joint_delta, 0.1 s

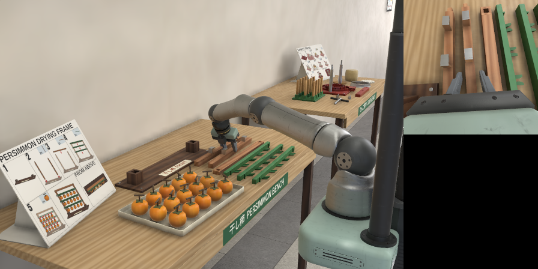R joints 20 76 -27 38 -4 53 67, 676 -470 34, 1 -54 -84, -100 -2 0, 41. Torso joints 503. Base. Camera -226 1328 714, 48 -83 -29, -86 -50 0

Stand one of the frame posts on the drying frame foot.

R514526503466502503495500 B500500500
